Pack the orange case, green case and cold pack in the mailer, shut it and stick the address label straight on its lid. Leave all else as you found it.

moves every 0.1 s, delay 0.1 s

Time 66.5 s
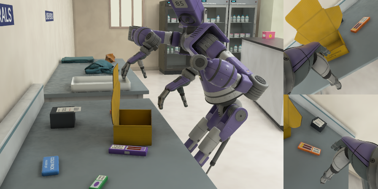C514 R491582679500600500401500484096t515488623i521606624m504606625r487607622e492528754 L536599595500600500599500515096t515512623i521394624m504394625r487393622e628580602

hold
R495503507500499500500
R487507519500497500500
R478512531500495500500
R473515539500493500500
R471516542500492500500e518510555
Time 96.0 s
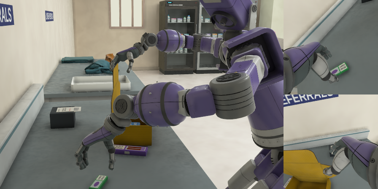C514 R476564624484574435402496521059t515510625i521584626m504584625r487584621e579536675 L467613475500600501597500476068t515495624i521411625m504411626r487411622e554548432

hold
L500511501t500496500i500504500m500503500r500503500
L500523501t500494500i500506500m500505500r500505500e495504503
L501529501r500505500
L500525500i500502500m500501499
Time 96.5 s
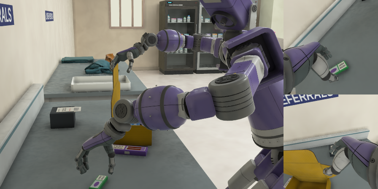C514 R476564624484574435402496521059t515510625i521584626m504584625r487584621e579536675 L467618475500600500597500476063t515492624i521415625m504414626r488414622e553549433

L501520500t501493500i500504500m500502499
L500514500t500498500i500502500m500501500
L500507501t500501500i499500500m500502500
Lt500503500i500499500
L500501500m500501500
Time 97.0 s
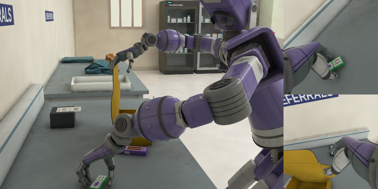C514 R476564624484574435402496521059t515510625i521584626m504584625r487584621e579536675 L467627475500600500597500476054t515487624i521419625m504417625r488417622e552552434

hold
Lt500497500i500503500m500502500r500503500
Lt500491500i500508500m500508500r500508500
Lt500488500i500512500m500512500r500512500
Lt500489500i500512500m500512500r500512500
Lt500490500i500511500m500512500r500512500
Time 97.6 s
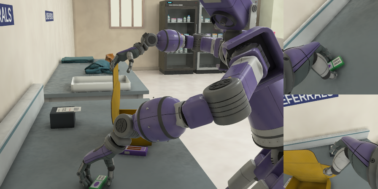C514 R476564624484574435402496521059t515510625i521584626m504584625r487584621e579536675 L467627475500600500597500476041t515481624i521425625m504425625r488424622e551552434

Lt500492500i500504500m500505500r500505500
Lt500501500i499500500m500499500r500506500
Lt500495498i500502499m500500499r500501499
Lt500490497i500506498m500502499r500502499
Lt501486497i500508498m500504499r500503499
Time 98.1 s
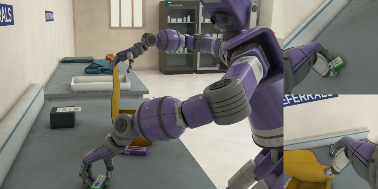C514 R476564624484574435402496521059t515510625i521584626m504584625r487584621e579536675 L467627475500600500597500476030t515477625i521432625m504432625r487434622e551552434

L500498500r500503499
L500490500t501487497i499508498m500504499
L500481500t500487497
L500475500i500509498
L500474500
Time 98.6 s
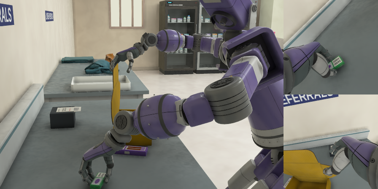C514 R476564624484574435402496521059t515510625i521584626m504584625r487584621e579536675 L467623475500600500597500476028t516476624i520433625m504433625r487434621e552551434

L500475500
L499478500
L500486500
hold
hold
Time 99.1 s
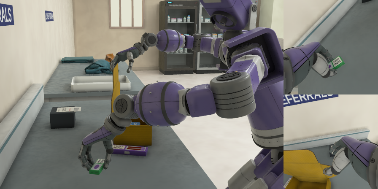C514 R476564624484574435402496521059t515510625i521584626m504584625r487584621e579536675 L467612475500600500597500476028t516476624i521433625m504433625r487434621e554547432

hold
hold
B499497502
B497493505
Lt499487497 B495487508
B493482512
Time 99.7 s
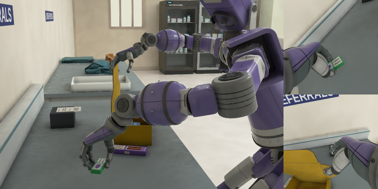C514 R476564624484574435402497520059t515510625i521584626m504584625r487584621e579536675 L469612475500600500597500477028t516476624i521433625m504433625r487434621e555547433

B491477515
B489473518
B488469520
B487466522
B486464524
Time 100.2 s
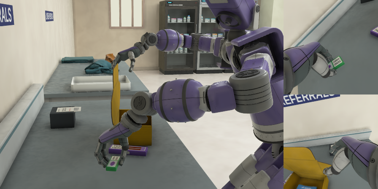C514 R478563629488574434401496514059t515510625i521584626m504584625r487584621e578536685 L480612480500600500599500483028t516476624i521433625m504433625r487434621e568547442

B486463525
B486461525
B486461525
B486461525
B486464524
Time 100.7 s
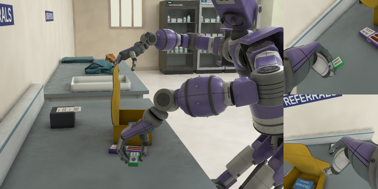C514 R481564636494574433400496505059t515510625i521584626m504584625r487584621e575536701 L496612488500600500600500492028t516476624i521433625m504433625r487434621e587547458

B487466523
B488468521
B489473518
B491477516
B493481513
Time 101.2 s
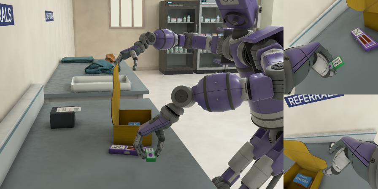C514 R482564642499574433400497497059t515510625i521584626m504584625r487584621e571536714 L508612495500600500600500499028t516476624i521433625m504433625r487434621e602547473

B495486509
B496492505
Lt498487497m501504499r501501500
hold
hold
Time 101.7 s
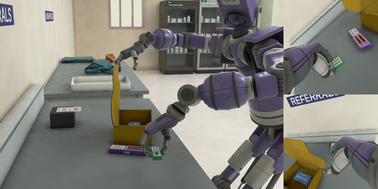C514 R483563644501574433400496495059t515510625i521584626m504584625r487584621e569536719 L512612498500600500600500502028t515476624i521433625m504433625r487434622e607547478

hold
hold
hold
hold
Lt501486497
hold
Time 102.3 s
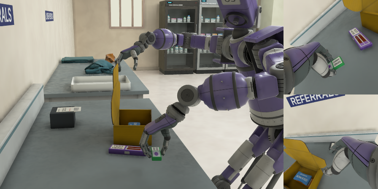C514 R483564643501574433400496495059t515510625i521584626m504584625r487584621e569536719 L512612497500600500600500502028t514476624i521434625m504433625r488433622e607547478

hold
L496493512
L491486525
L487481537500501500500
L485479544
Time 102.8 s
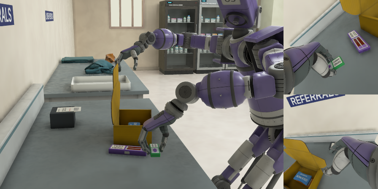C514 R483564643501574433400496495059t515510625i521584626m504584625r487584621e569536719 L511609502499600500600501502028t515476624i521433625m504433625r488433622e605547479

L485480547500501500500
L487483548
L489486551e467502513
L490489552500501500500e466502515
L492493552e467504517
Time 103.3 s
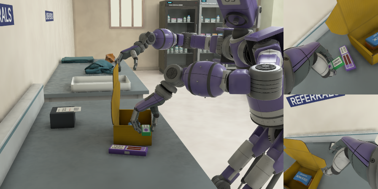C514 R483564643501574433400496495059t515510625i521584626m504584625r487584621e569536719 L504600526500600500600500500028t515476624i521433625m504433625r488433622e591549483

L493496553e465505521
L494498553t502486497m500504498
L494500553
L493501554500501500500
L491501552
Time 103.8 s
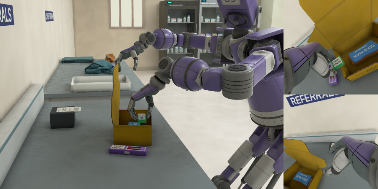C514 R483564643501574433400496495059t515510625i521584626m504584625r487584621e569536719 L500598551500600500600500500028t516476624i521433625m504433625r488433622e573552494

L490501552500501500500e467503536
L489502550500501500500e470501537
L490501544
L492501535500501500500
L495501519
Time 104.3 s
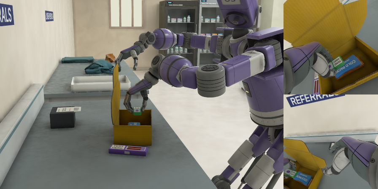C514 R483563644501574433400496495059t515510625i521584626m504584625r487584621e569535719 L495599579500600500600500498028t516476624i521433625m504433624r488434622e557555513

hold
L500500500
hold
L500502500
L499514500500502500500
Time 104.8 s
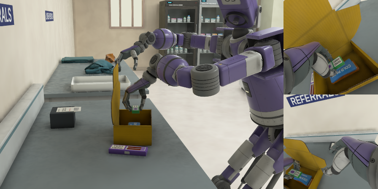C514 R483564643501574433400496495059t515510625i521584626m504584625r487584621e569535719 L494599584500600500600500498028t516476624i521433625m504433624r488434622e555555517

L498527500500503500500
L498534499500503500500
L499533500e504513501
L500526500
L500518501
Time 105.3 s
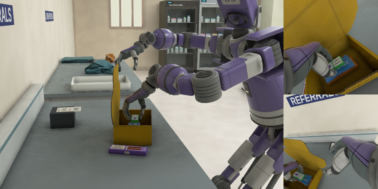C514 R483564643501574433400496495059t515510625i521584626m504584625r487584621e569535719 L493611584500600500600500494028t516476624i521433625m504433624r488434622e557561517

L500509500
L500503500
hold
hold
R493514495495501499500t500507500i500495500m500495500r500494500 Lt500493498i500504499m500502499r500501500
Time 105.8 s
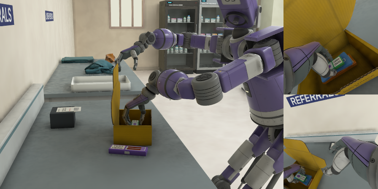C514 R483564644501574433400496495059t515510625i521584626m504584625r487584621e569535719 L493616584500600500600500494028t516476624i521433625m504433624r488434622e557563518

R486527490489502499500t500512500i500489500m500489500r500489500 L500499500t500499500i500501500m500501500r500501500
R481534490485503498500i500488500m500488500r500489500 Lt500501500i500499500m500499500r500499500
R481532492483504498500t500504500i500498500m500499500r500495500 Lt500501500i500498500m500498500r500498500
R488530493484504498500i500498500m500499500 Lt500502500i500497500m500497500r500497500
R495526494487504499500t500499500i500498500m500499500r500498500 L500498500t500502500i500497500m500497500r500496500
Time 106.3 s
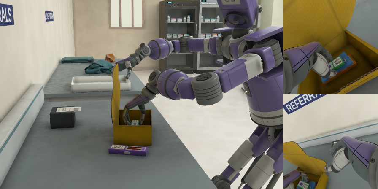C514 R475576639500558418400499500039t515520625i521574626m504575625r487574622e565541716 L493616584500600500600500494032t516478624i521432625m504432625r488433622e557563518

R499516497493503500500t500504499i500494499m500496499r500498500 L500488500t500505500i500493500m500493500r500491500
R500505499497501500500t500502500i500498500m500498500 L500476500m500493500
Rt500503500i500498500 L500463499t499503500i500495500
R500500500t500506499i500497500m500499500 L502457495501500500500e497478492
Rt499500500i500501500m500499500 L505459481505500500500e508479476
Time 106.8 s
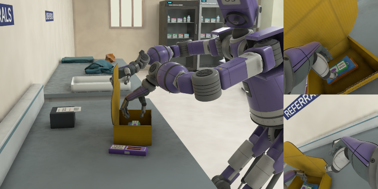C514 R475581637498550413400500503034t515522624i521571625m504572625r487572622e564547715 L493607584500600500600500494044t516483624i521424625m504424625r488424622e556559517

Rt500499500 L508469465510500499500m500500501
L511477452513499499500
L512484448514499499500
L513487446514500499500
L511486448515500499500
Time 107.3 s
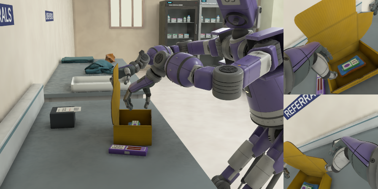C514 R475581637498550413400500503034t515523624i521571625m504571625r487572622e564547715 L498591564500598519600501495045t515483624i521424625m504424626r488423622e569553498

L505483449516500499500e542490471
L497480449518499499500
L485476456518499499500
L476474462519499499500
L467472472518500499500
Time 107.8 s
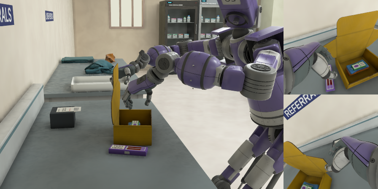C514 R475581637498550413400500503034t515523624i521571625m504571625r487572622e564547715 L498582542501590545600500496045t515483624i521424625m504424626r488423622e588550485

L462474478518500499500
L463483484519499499500
L466496487519499499500
L471511491519499499500
L476522494518499500500
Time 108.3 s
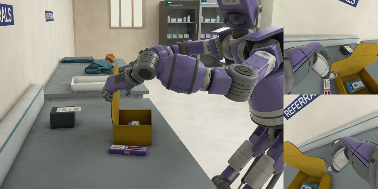C514 R475581637498550413400500503034t515523624i521571625m504571625r487572622e564547715 L479571532503567574600500496045t515483624i521424625m504424626r488423622e576553492

L483528497515499500500
L488527499512499500500
L494518501507499499500
hold
L500500500500499500500
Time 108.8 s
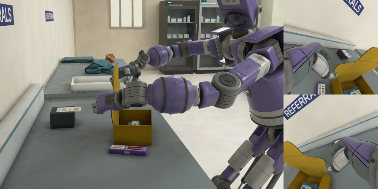C514 R475581637498550413400500503034t515523624i521571625m504571625r487572622e564547715 L472581531503550587600500497045t515483624i521424625m504424626r488423622e567561503

hold
hold
hold
hold
Re500508499
Re502514499
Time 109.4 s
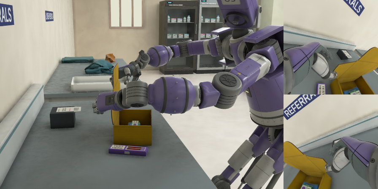C514 R475581637498550413400500503034t515523624i521571625m504571625r487572622e564547715 L472581531502550587600500498045t515483624i521424625m504424626r488423622e568561502

Re503516499
Re504516499
Re503515498
Re502515497
Re502517496
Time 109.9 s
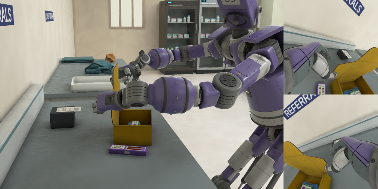C514 R475581637498550413400500503034t515523624i521571625m504571625r487572622e566555715 L472581531502550587600500498045t515483624i521424625m504424626r488423622e568561502

Re503518496 L500501500
hold
hold
hold
hold
R500506490 L500506510t500497500i500503500m500504500r500503500
